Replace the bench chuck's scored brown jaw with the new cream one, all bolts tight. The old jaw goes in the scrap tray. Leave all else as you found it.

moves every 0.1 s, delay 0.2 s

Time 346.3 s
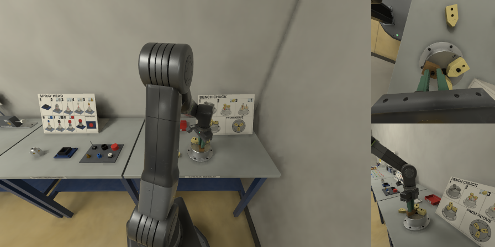C539 R522646380500600500462500593016e488522325

R500500499500558500500
R500499499500558500500
R499499499500558500500
R499499499500558500500
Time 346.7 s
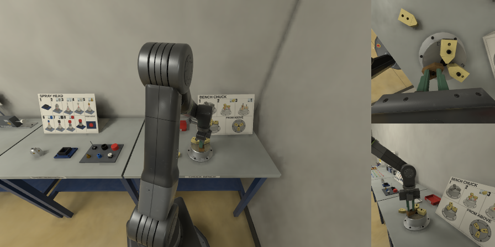C539 R522646380500600500547500588016e488522325

R499500499500545500500
R500500499500522499500
hold
hold
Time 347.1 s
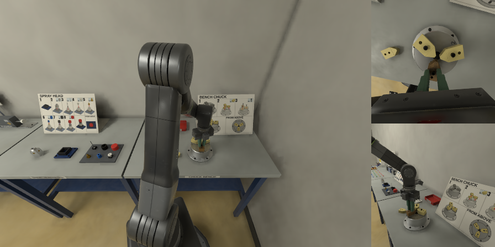C539 R522646380500600500596500528016e488522325

hold
R499499499500500500484
hold
hold
hold
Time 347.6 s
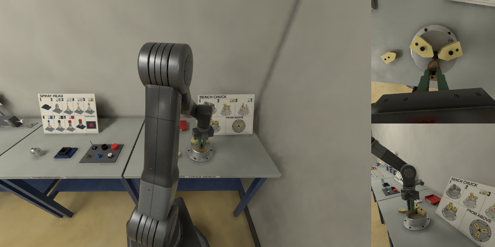C539 R522646380500600500597500523016e488522325

hold
hold
R499499499500487500500
R499499499500464500500
R499499499500448500500
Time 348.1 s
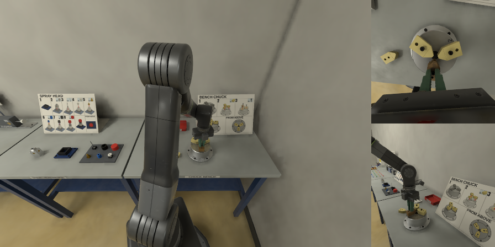C539 R522646380500600500597500525008e488522325

R499499499500442501500
R499499499500442501500
R498499499500442500500
R498499499500442500500
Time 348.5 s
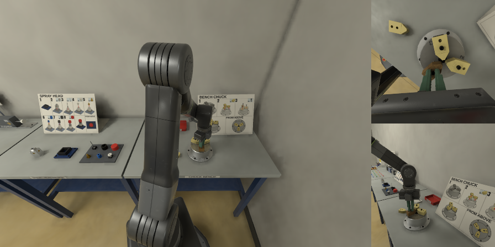C539 R522646380500600500552500585008e488522325

R498499499500442500500
R499499499500442501500
R499499499500441501500
R499499499500442500500
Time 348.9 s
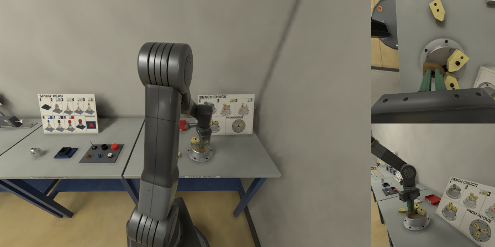C539 R522646380500600500468500595008e488521325

R499499499500442500500
R499499499500442500500
R499499499500442500500
R499499499500442500500
